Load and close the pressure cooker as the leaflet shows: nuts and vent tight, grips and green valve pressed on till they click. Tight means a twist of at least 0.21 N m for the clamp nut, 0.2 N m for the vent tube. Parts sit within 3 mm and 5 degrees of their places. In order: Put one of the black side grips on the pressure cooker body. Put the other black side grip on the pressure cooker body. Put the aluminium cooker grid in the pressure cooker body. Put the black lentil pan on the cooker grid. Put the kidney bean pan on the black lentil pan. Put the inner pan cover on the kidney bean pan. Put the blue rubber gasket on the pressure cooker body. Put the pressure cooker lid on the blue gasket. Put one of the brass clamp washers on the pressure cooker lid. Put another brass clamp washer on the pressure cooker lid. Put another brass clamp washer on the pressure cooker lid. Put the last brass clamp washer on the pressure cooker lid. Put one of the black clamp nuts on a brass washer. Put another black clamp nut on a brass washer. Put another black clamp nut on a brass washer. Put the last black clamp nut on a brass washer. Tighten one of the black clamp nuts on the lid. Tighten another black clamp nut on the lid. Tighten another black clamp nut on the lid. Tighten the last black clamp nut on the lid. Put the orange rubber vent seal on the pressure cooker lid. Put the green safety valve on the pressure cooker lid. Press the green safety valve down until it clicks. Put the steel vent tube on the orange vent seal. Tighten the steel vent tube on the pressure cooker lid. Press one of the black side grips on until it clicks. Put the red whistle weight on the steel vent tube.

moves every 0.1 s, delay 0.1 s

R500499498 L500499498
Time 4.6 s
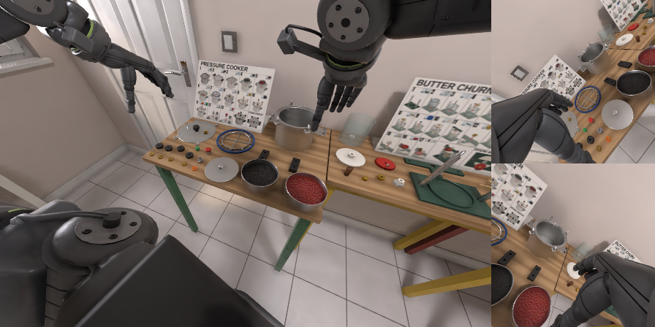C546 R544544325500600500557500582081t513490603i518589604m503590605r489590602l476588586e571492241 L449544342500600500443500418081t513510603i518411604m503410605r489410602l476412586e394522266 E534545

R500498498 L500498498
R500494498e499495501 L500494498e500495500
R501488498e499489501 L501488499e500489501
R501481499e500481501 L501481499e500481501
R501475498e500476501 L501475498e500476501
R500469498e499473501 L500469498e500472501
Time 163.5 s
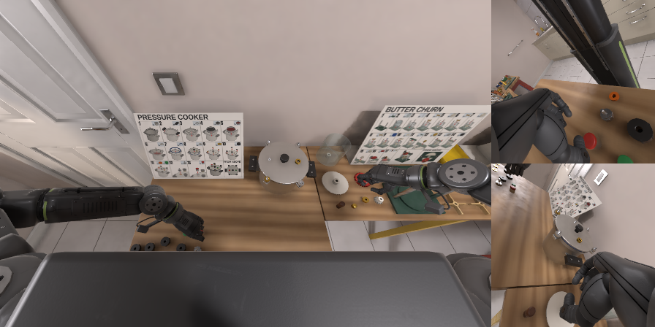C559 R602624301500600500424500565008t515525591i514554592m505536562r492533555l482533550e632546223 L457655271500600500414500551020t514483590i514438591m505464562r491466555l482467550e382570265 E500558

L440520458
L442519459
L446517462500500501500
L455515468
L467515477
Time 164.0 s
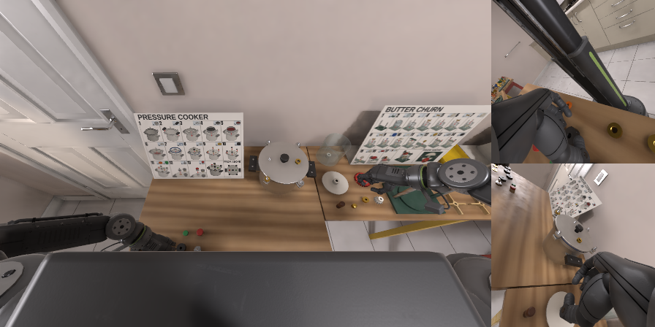C559 R602624301500600500424500565008t515525591i514554592m505536562r492533555l482533550e632546223 L434663255500600500414500551020t514483590i514438591m505464562r491466555l482467550e376563247 E500558

L479512486
L489508493
hold
hold
hold
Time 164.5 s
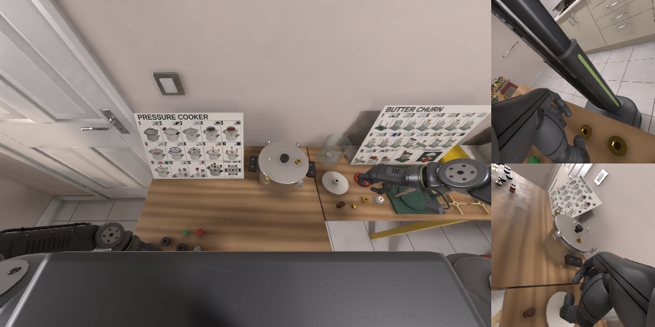C559 R602624301500600500424500565008t515525591i514554592m505536562r492533555l482533550e632546223 L427667251500600500414500551020t514483590i514438591m505464562r491466555l482467550e375561243 E500558

hold
hold
hold
R500500500 L501500500
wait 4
L501507499
L501514499
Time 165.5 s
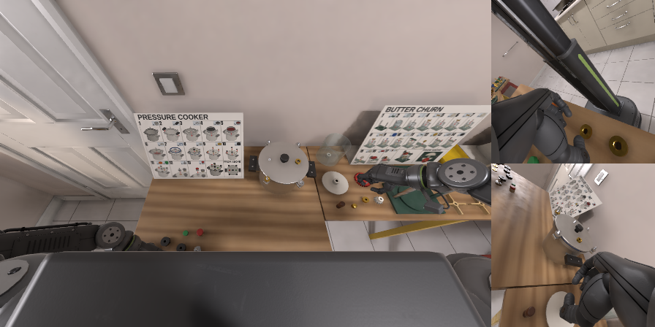C559 R602624301500600500424500565008t515525591i514554592m505536562r492533555l482533550e632546223 L427667251500600500414500551020t514483590i514438591m505464562r491466555l482467550e375561244 E500558

L501520498
L500521499
L500518499
L500514499
hold
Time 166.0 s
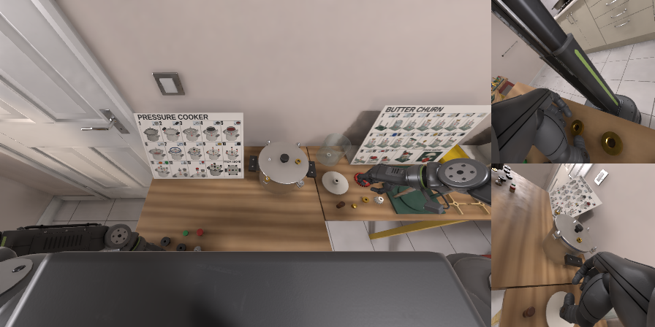C559 R602624301500600500424500565008t515525591i514554592m505536562r492533555l482533550e632546223 L427674251500600500414500551020t514483590i514438591m505464562r491466555l482467550e376566248 E500558

hold
L499501499i500500501
Lt500497500i500502501
Lt501492500i501507501
Lt500491500
Lt500496499i500504499m500500499r500500499
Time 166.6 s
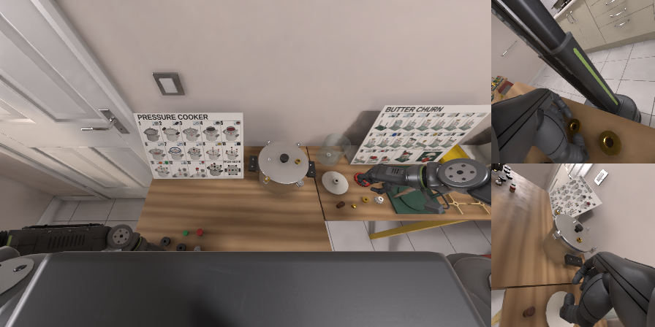C559 R602624301500600500424500565008t515525591i514554592m505536562r492533555l482533550e632546223 L427675251500600500414500551014t515479590i514442591m505464562r491466555l482467550e376567249 E500558

Lt500493497i501506497m500500497r500500497l500500498
Lt501491496i502509496
Lt501492497i501508497m500500497
Lt501491497i501510497m500500497r500500498l501500498
Lt501490496r500500498
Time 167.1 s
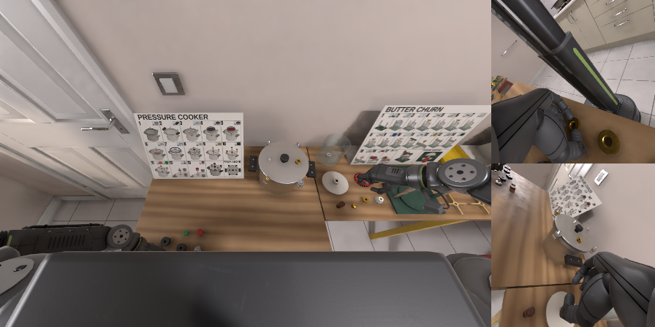C559 R602624301500600500424500565008t515525591i514554592m505536562r492533555l482533550e632546223 L427675251500600500414500551008t514475590i515445590m505464559r491466552l482467548e377567249 E500558

Li502511496m500500497r500500498l501500498
Lr500500498l500500498
hold
Lm500500498r500499498l500500498
L500499500
L500495500
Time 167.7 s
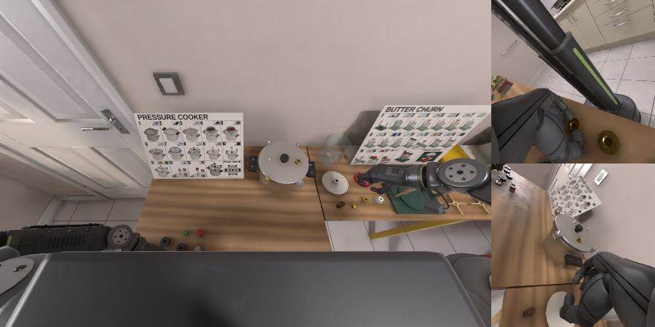C559 R602624301500600500424500565008t515525591i514554592m505536562r492533555l482533550e632546223 L427675251500600500414500551008t514475590i515445591m505463555r492466549l482467544e377567249 E500558

L503492501t502489495m500499499r500499499l500499499
L507489503
L517487508
L529486514e503502513
L540485519500499499500r500499499l500499500
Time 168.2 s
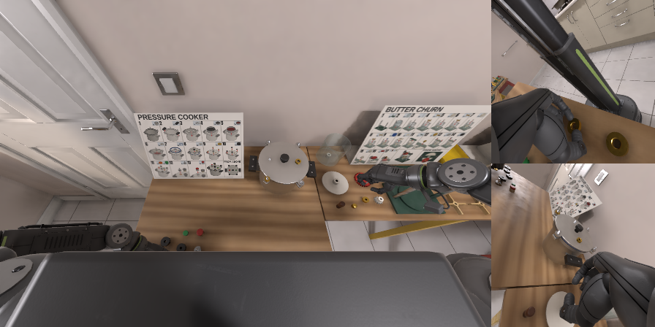C559 R602624301500600500424500565008t515525591i514554592m505536562r492533555l482533550e632546223 L429672252500600500414500551009t515475590i515446591m505463553r492465548l482466543e376566248 E500558

L547484522
L550484524500498500500
L551483525501498500500
L552483525
L552483524501498499500
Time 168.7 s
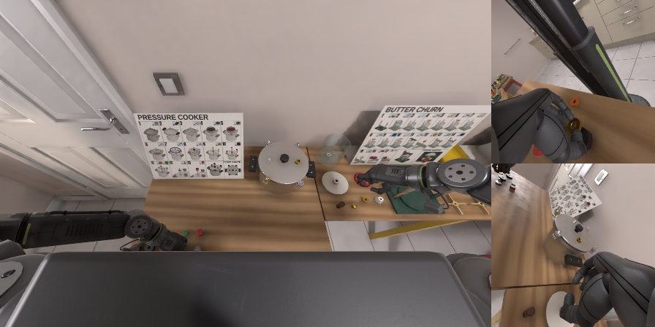C559 R602624301500600500424500565008t515525591i514554592m505536562r492533555l482533550e632546223 L447667260499600500413500550009t515475590i515446591m505463553r492464547l482465543e379570257 E500558

L552483524500497499500e520514537
L551483524
L551482525500497499500
L551482525
L551483524500497500500
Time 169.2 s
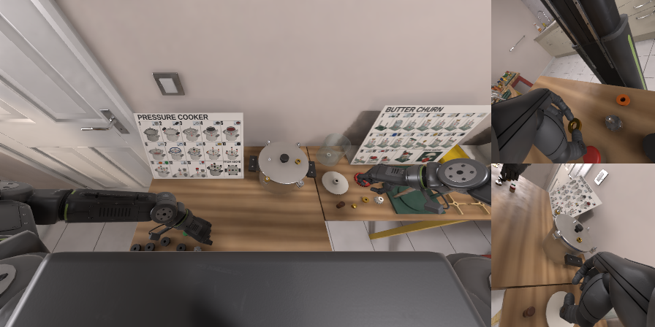C559 R602624301500600500424500565008t515525591i514554592m505536562r492533555l482533550e632546223 L468660270500600500412500547009t515475590i515446591m505463553r492464547l482465543e388576272 E500558

L552483524
L552483524501497500500
L552482524501497499500
L551483524501497499500
L551482524500497499500
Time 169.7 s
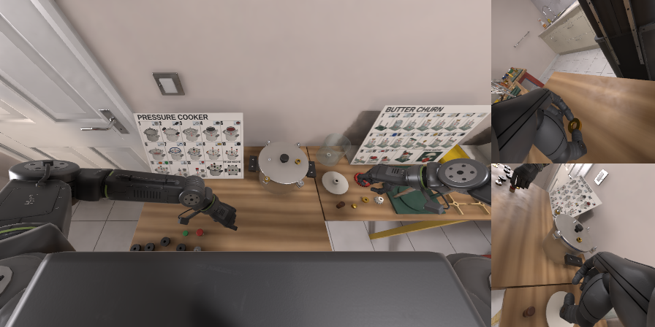C559 R602624301500600500424500565008t515525591i514554592m505536562r492533555l482533550e632546223 L488653280499600500410500544009t515475590i515446591m505463553r492464547l482465543e401581286 E500558

L551483525500497499500e543502530
L551482525500497499500
L551483524501497499500
L551482524501497499500
L550483524
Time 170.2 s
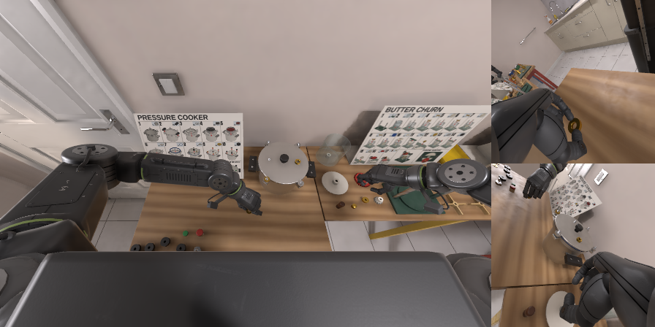C559 R602624301500600500424500565008t515525591i514554592m505536562r492533555l482533550e631546223 L509647290500600500409500540009t515475590i515446591m505463553r492464547l482465543e418583297 E500558

R499499499 L551482525501497500500
L551483524
L551482524501498499500
L550483524500498499500e550493512
L550482525501498499500
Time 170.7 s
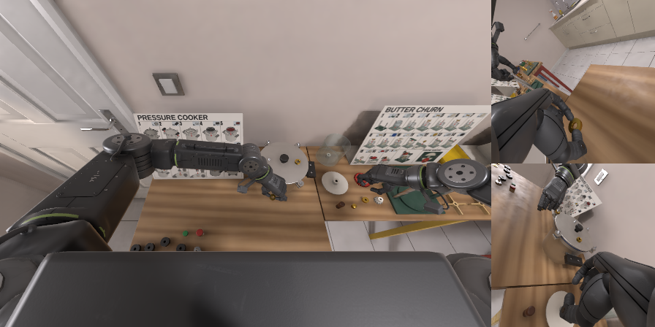C559 R602624301500600500424500565008t515525591i514554592m505536562r492533555l482533550e631546223 L530640300500600500407500538009t515475590i515446591m505463553r492464547l482465543e437582304 E500558

L549483525501498499500
L547483523
L540487519
L531492515
L519497509
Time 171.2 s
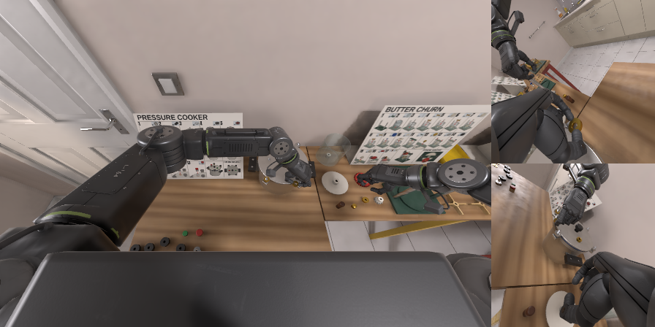C559 R602624301500600500424500565008t515525591i514554592m505536562r492533555l482533550e631546223 L549633310500600499407500536009t515475590i515446591m505463553r492464547l482465543e456579306 E500558

hold
L503500501
hold
hold
hold
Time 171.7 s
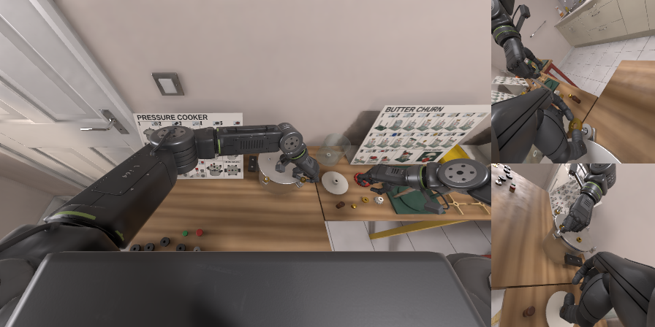C559 R601624301500600500424500565008t515525591i514554592m505536562r492533555l482533550e631546223 L555633312500600500407500536009t515475590i515446591m505463553r492464547l482465543e462579306 E500558

hold
hold
L498499499
L497499499
hold
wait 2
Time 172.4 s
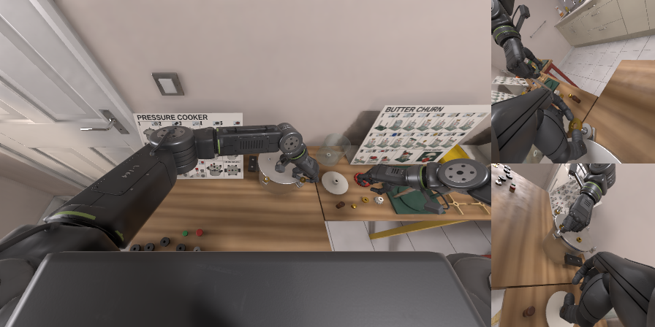C559 R602624301500600500424500565008t515525591i514554592m505536562r492533555l482533550e631546223 L554633312501600500407500536009t515475590i515446591m505463553r492464547l482465543e462579306 E500558

L499503499500499501500
L500507499
L500510499
L500509499
L499508499
L499507499
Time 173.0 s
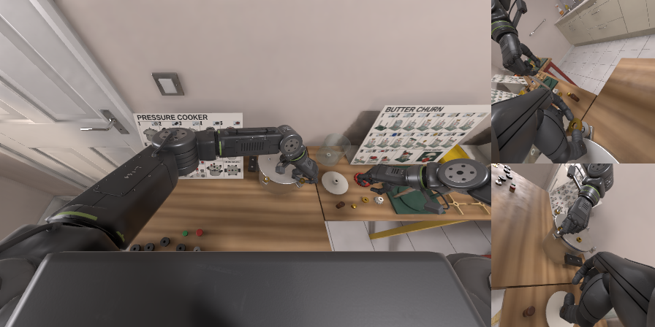C559 R602624301500600500424500565008t515525591i514554592m505536562r492533555l482533550e631546223 L555636312500600500406500535009t515475590i515446591m505463553r492464547l482465543e463580305 E500558

L499506499
L499506499t500491496i501508497
Lt500497499i500503499
Lt500501500i500499500
Lt500502500
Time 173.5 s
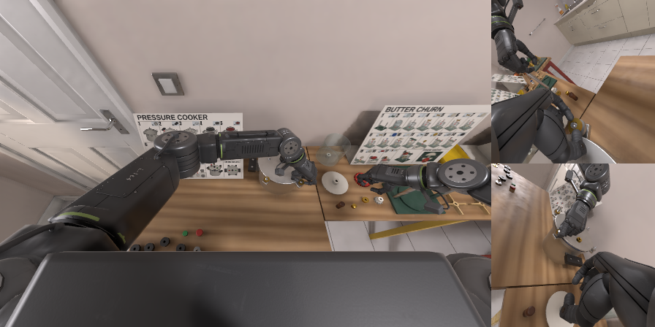C559 R602624301500600500424500565008t515525591i514554592m505536562r492533555l482533550e631546223 L555638312500600500406500535009t514475590i515446591m505463553r492464547l482465543e463582304 E500558

Lt500503500i500498500
Lt499505500i499495500m500501503r500501502l500500501
Lt499505500m500501506r500501503l500500503
Lm500501506r500503504l500501503
Li500498500m500500505r500501505l501502505
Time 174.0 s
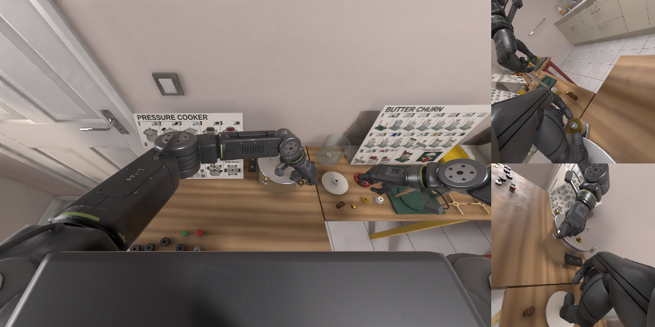C559 R602624301500600500424500565008t515525591i514554592m505536562r492533555l482533550e631546223 L555639312500600500406500535015t514480590i514441591m505464556r492465549l482465544e463582304 E500558

Lm500500503
Lm500500502r500499503l500500502
Lr500500502l500500501
Lm500500501l500500501
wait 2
L498492498
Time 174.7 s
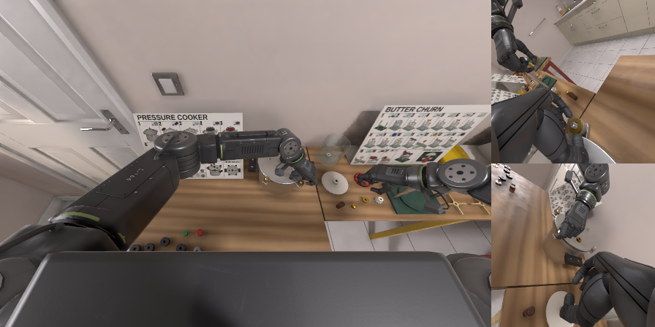C559 R602624301500600500424500565008t515525591i514554592m505536562r492533555l482533550e631546223 L555639312500600500406500535018t513482590i514439591m505464562r492466555l482467550e463582304 E500558

L496484497t500502500i499499500
L491482494e490488507
L483485490t500501500i500499500
L470495484
L457503479
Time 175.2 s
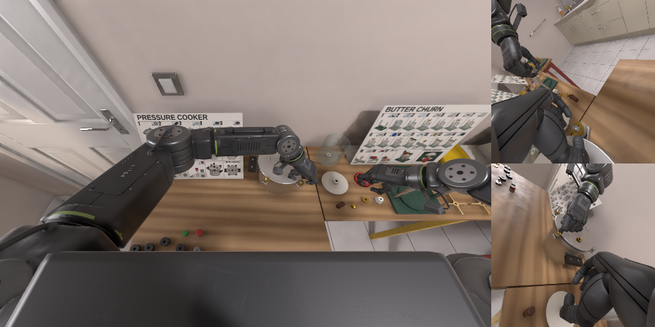C559 R601624301500600500424500565008t515525591i514554592m505536562r492533555l482533550e631546223 L552634311500600501406500535020t513483590i514438591m505464562r492466555l482467550e460579306 E500558

L445511475499501500500
L437515473499502500500
L432516471
L431516471499503501500e437503485
L430516470e437500481
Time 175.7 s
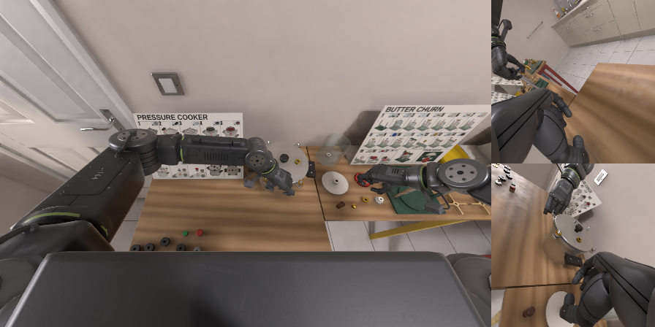C559 R602624301500600500424500565008t515525591i514554592m505536562r492533555l482533550e631546222 L530638302500600501407500536020t513483590i514438591m505464562r492466555l482467550e439580305 E500558

L430516470499503501500e438498477
L430516470499503500500e438497473
L430515469499503500500
L430515469499503500500
L430514469499503501500
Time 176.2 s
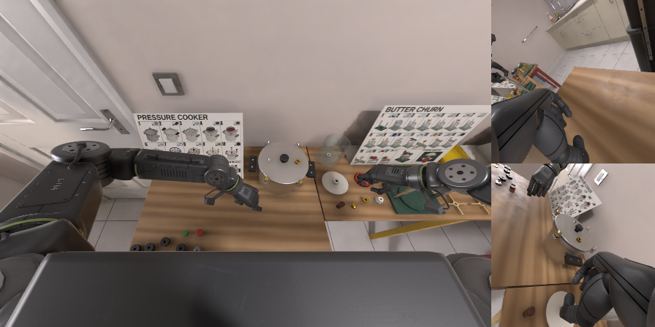C559 R602624301500600500424500565008t515525591i514554592m505536562r492533555l482533550e631546223 L503644291500600501408500539020t513483590i514438591m505464562r492466555l482467550e414580296 E500558

L430514469499503501500
L430514469499503501500
L430515469500504500500
L430514469
L430514469500504500500
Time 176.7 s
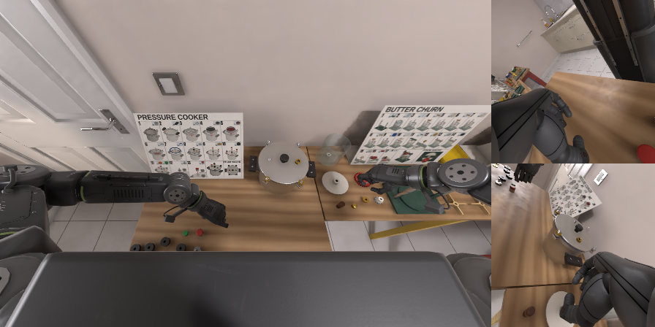C559 R602624301500600500424500565008t515525591i514554592m505536562r492533555l482533550e632546223 L475650279500600501410500543020t513483590i514438591m505464562r492466555l482467550e392576278 E500558

L430513469499503501500
L430513469499503501500
L430512469499503501500
L429511469
L429510469500503501500
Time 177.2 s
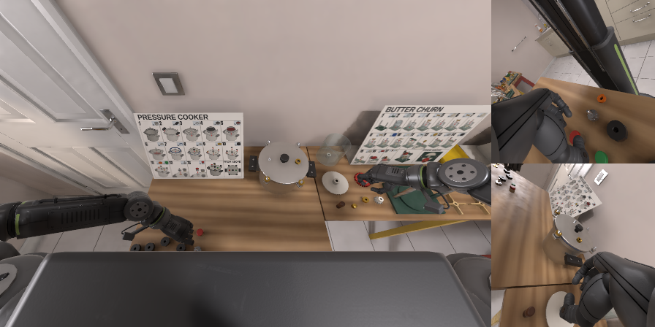C559 R602624301500600500424500565008t515525591i514554592m505536562r492533555l482533550e632546223 L448655268500600500412500547020t513483590i514438591m505464562r492466555l482467550e378566256 E500558

L429509469
L430509469500503500500
L430509469
L431510470500502500500
L437513473500502501500
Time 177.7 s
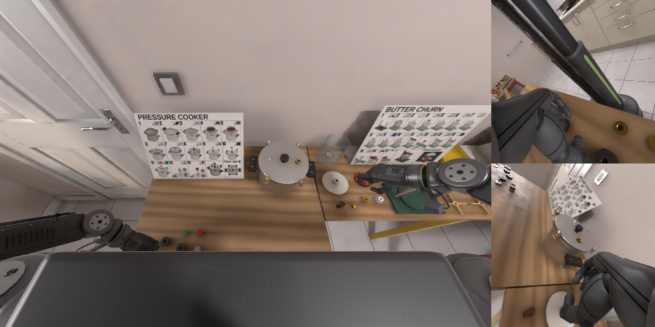C559 R602624301500600500424500565008t515525591i514554592m505536562r492533555l482533550e632546223 L420659257501600500413501549020t513483590i514438591m505464562r492466555l482467550e374556239 E500558

L447516477
L461520483
L474521488
L485516493
hold
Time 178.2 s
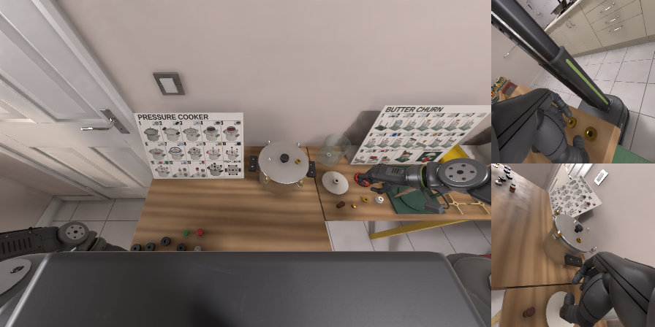C559 R602624301500600500424500565008t515525591i514554592m505536562r492533555l482533550e632546223 L402666249501600500414500551020t513483590i514438591m505464562r492466555l482467550e374554236 E500558

hold
hold
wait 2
L501500500
L502500500
hold
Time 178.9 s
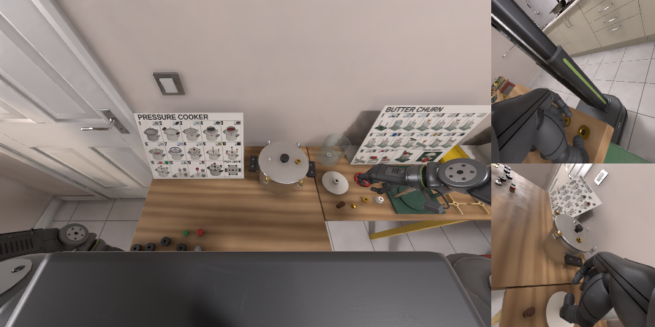C559 R602624301500600500424500565008t515525591i514554592m505536562r492533555l482533550e632546223 L401667249500600500414500551020t513483590i514438591m505464562r492466555l482467550e374555237 E500558

L501500500
hold
hold
L501507500
L501513501
L501519501
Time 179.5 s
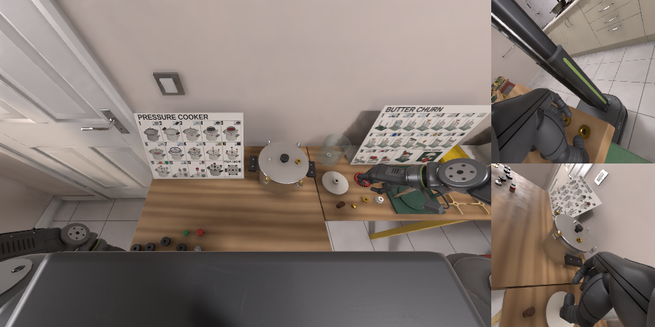C559 R602624301500600500424500565008t515525591i514554592m505536562r492533555l482533550e632546223 L402668249500600500414500551020t513483590i514438591m505464562r492466555l482467550e374556237 E500558

L500520501
L500518500
L500513499
hold
L500503499500500500500
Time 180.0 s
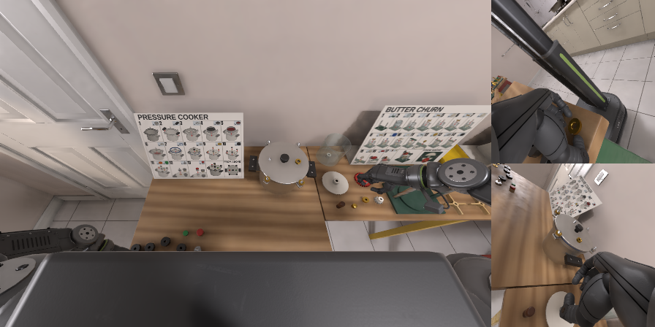C559 R602624301500600500424500565008t515525591i514554592m505536562r492533555l482533550e632546223 L402675249500600500414500551020t513483590i514438591m505464562r492466555l482467550e375561242 E500558

hold
Lt501495500i500505501
Lt501489500i501510501
Lt500497500i500502500
Lt501494498i501505498m500500498r500500498l500500499
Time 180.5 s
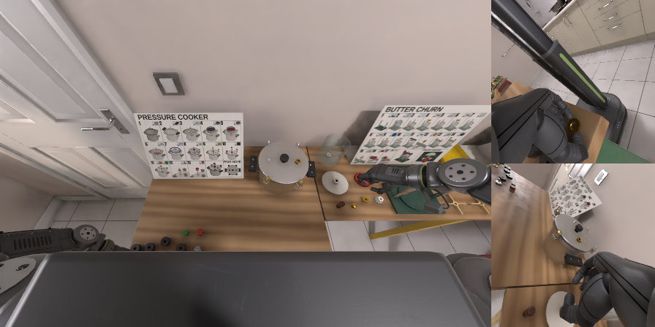C559 R602624301500600500424500565008t515525591i514554592m505536562r492533555l482533550e632546223 L402675249500600500414500551010t514477591i514445591m505464562r492466555l482467550e375562243 E500558

Lt501491496i501508496m500500497l500500498
Lr500500497l501500498
Lt501490497i502509497m500500497l501500498
Lt501490496i502510496m500500497r500500498l501500498
Li502511496r500500498l500500498
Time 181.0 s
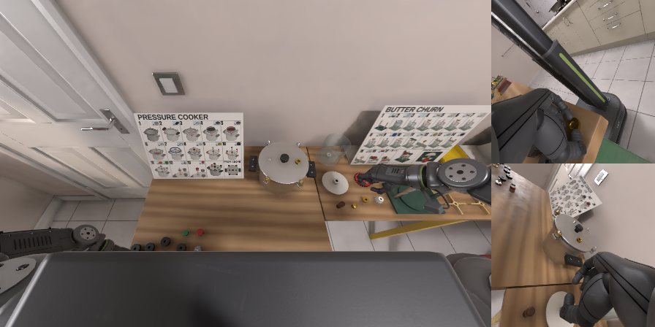C559 R602624301500600500424500565008t515525591i514554592m505536562r492533555l482533550e632546223 L402675249500600500414500551008t514475590i515445590m505464558r492466552l483467547e375562243 E500558

Lm500500497r500500498l500500498
Lr500500498l500500498
hold
Lm500499498r500499498l500499498
L500497500
L500493500
L502487501
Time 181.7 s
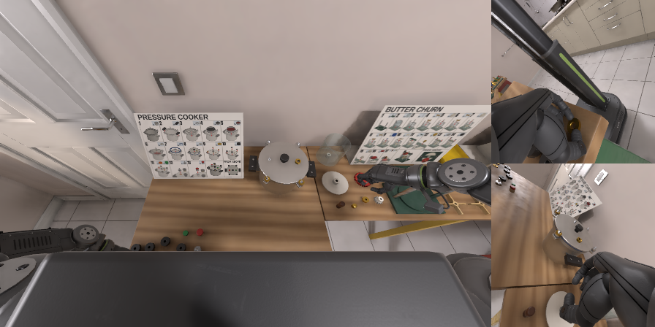C559 R602624301500600500424500565008t515525591i514554592m505536562r492533555l482533550e632546223 L402675249500600500414500551009t514475590i515445591m505463554r492466548l482466543e375562243 E500558

L504482502m500499499r499499499l500499500
L510473507
L516466513500499500500
L524461520500497500500
L529461525500496500500
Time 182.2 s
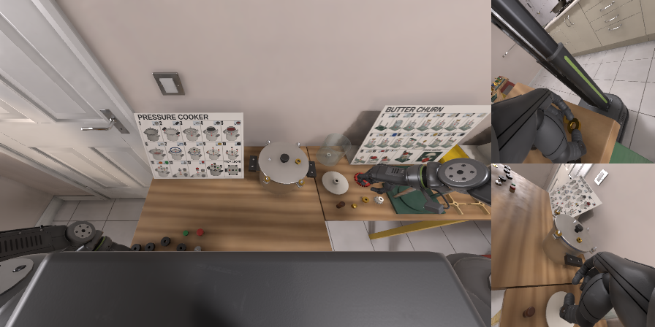C559 R602624301500600500424500565008t515525591i514554592m505536562r492533555l482533550e632546223 L404667251500600500414500551009t514475590i515445591m505462553r491465547l482465543e374556238 E500558

L534463529500495500500
L537466532500495499500
L539469533500494499500
L539471534500494499500
L540472534500493499500
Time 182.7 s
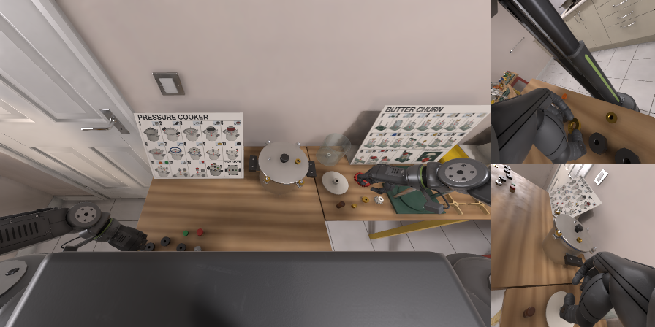C559 R602624301500600500424500565008t515525591i514554592m505536562r492533555l482533550e632546223 L417653263500600500411500545009t514475590i515445591m505462553r491465547l482465543e374552236 E500558

L540474535500493500500
L541475535500493500500
L542477536500493500500
L542478536500493499500
L542479537500492499500e506511535
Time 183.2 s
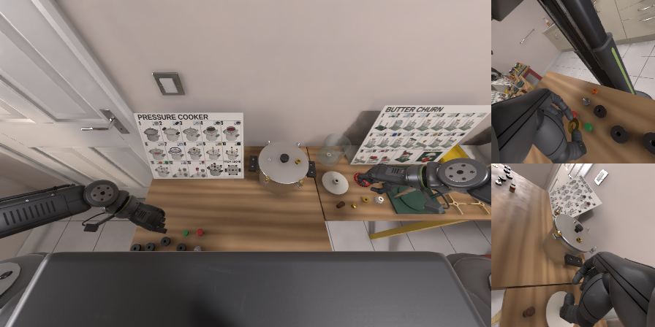C559 R602624301500600500424500565008t515525591i514554592m505536562r492533555l482533550e632546223 L434643277499600499407499537009t514475590i515445591m505462553r491465547l482465543e374556243 E500558

L542480537500492499500
L543481537501492499500
L543483537501491500500
L543485537501491500500
L543486537501491500500
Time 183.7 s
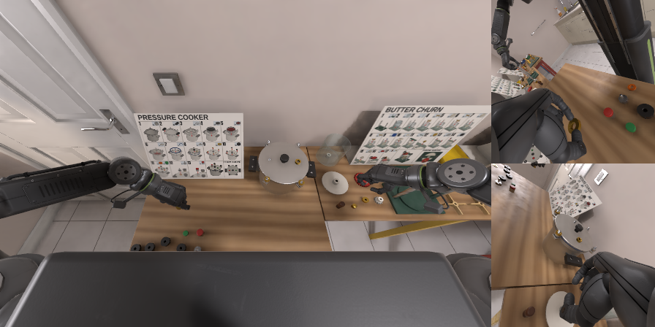C559 R602624301500600500424500565008t515525591i514554592m505536562r492533555l482533550e632546223 L451635292500600499403500526009t514475590i515445591m505462553r491465547l482465543e378561257 E500558

L543487537501492499500
L544487538501492499500
L544489538500491499500e527506545
L544490538500491500500
L544491539501491500500
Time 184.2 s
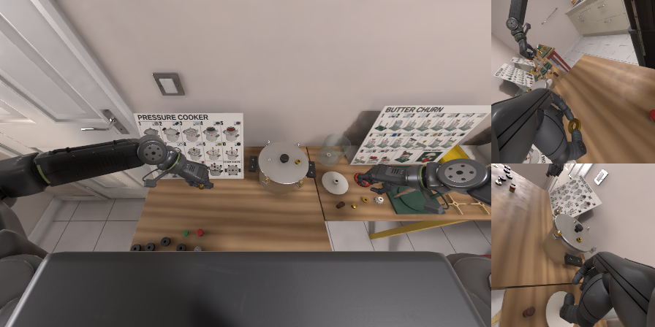C559 R602624301500600500424500565008t515525591i514554592m505536562r492533555l482533550e632546223 L468630307500600499401500515009t514475590i515445591m505462553r491465547l482465543e386565275 E500558

L544491539501492500500
L544492539501492499500
L543493539501492499500
L543494539501492500500
L543495539501492500500e542501532
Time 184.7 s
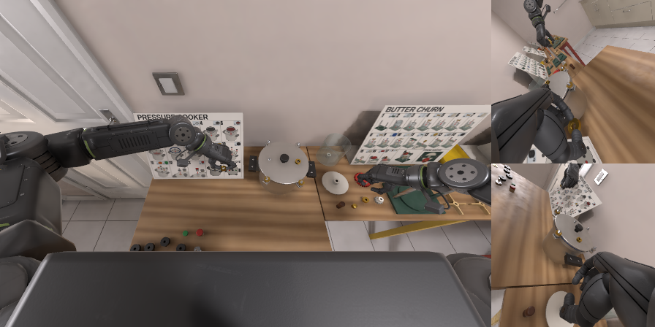C559 R602624301500600500424500565008t515525591i514554592m505536562r492533555l482533550e632546223 L486627322500600499400500503009t514475590i515445591m505462553r491465547l482465543e400566291 E500558

L544496538501492500500e544500530
L544497539501493500500e547500528
L543498539502493500500
L543499539502494500500
L543501539501494499500
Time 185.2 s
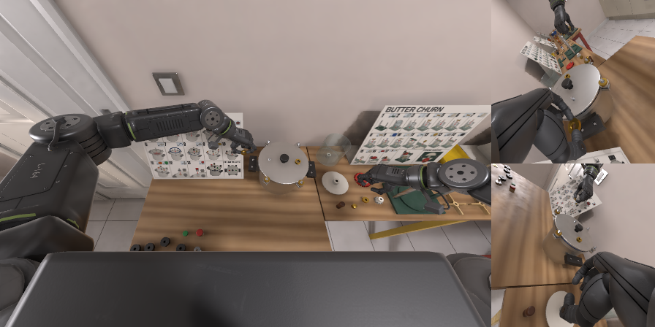C559 R602624301500600500424500565008t515525591i514554592m505536562r492533555l482533550e631546222 L504625338499600499400499493009t514475590i515445591m505462553r491465547l482465543e418567303 E500558

L543503539501494499500
L542507538501495499500
L539512535502496500500
L535516532502496500500
L526520524
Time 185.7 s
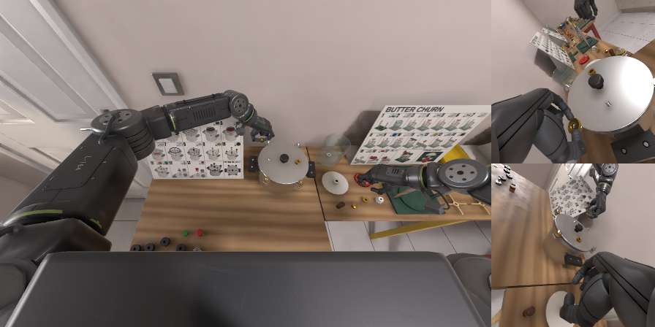C559 R602624301500600500424500565008t515525591i514554592m505536562r492533555l482533550e631546222 L522627353500600498401500486009t514475590i515445591m505462553r491465547l482465543e440570309 E500558

L518522517
L509517509
hold
hold
L498501499
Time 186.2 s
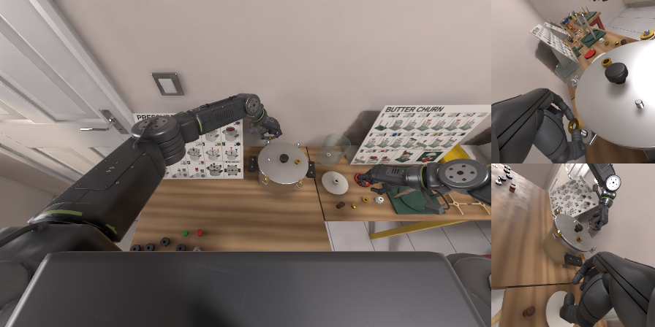C559 R602624300500600500424500565008t515525591i514554592m505536562r492533555l482533550e631546222 L529634361500600499401500484009t514475590i515445591m505462553r491465547l482465543e455574308 E500558

hold
hold
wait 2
L497499498
hold
hold
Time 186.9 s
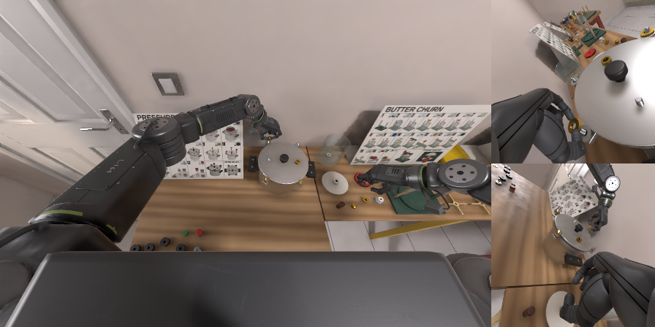C559 R602624301500600500424500565008t515525591i514554592m505536562r492533555l482533550e631546222 L529634361500600500401500484009t514475590i515445591m505462553r491465547l482465543e455574308 E500558

hold
hold
L498502499
L498506500
L498508499
L498509499
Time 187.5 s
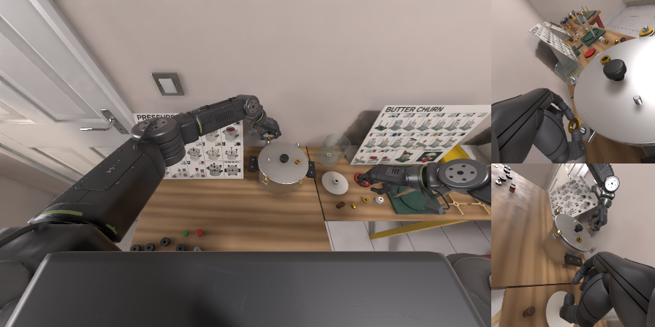C559 R602624301500600500424500565008t515525591i514554592m505536562r492533555l482533550e631546222 L529635361500600500401500484009t514475590i515445591m505462553r491465547l482465543e454575308 E500558

L499509499
L499509499t501492497i501508496r500499500
Lt500497499i500503499r500499500
Lt499500500i500499500r500501500
L499500499t499501500i500498500r500501500
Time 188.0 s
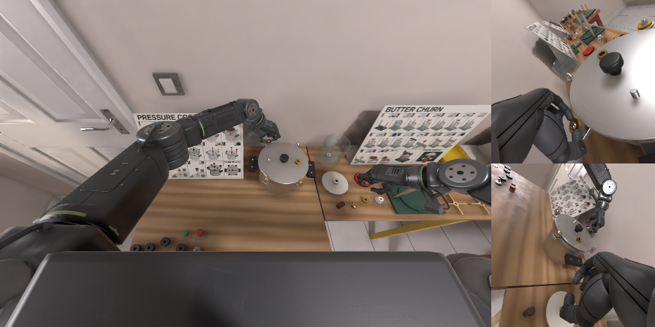C559 R602624301500600500424500565008t515525591i514554592m505536562r492533555l482533550e631546223 L529639361500600500401500484009t515476591i515446591m505462553r491464547l482465543e456577307 E500558

Lt499502500i500497500
Lt500503500i500497500
Lt500504500i500496500
Lt500504500m500501504r500500501l500500502
Li499498500m500502506r500501505l500502504
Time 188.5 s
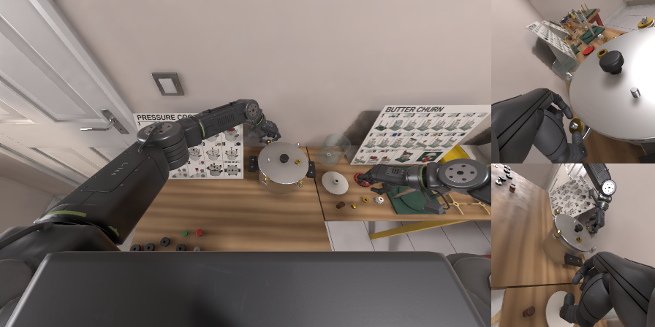C559 R602624301500600500424500565008t515525591i514554592m505536562r492533555l482533550e631546222 L529639361500600500401500484014t514479590i515442591m505462553r492465547l482465543e456577307 E500558

Lm500502506l501503504
Lm500500505l500501504
Lm500500504r500500502l500500503
Lr500500502
hold
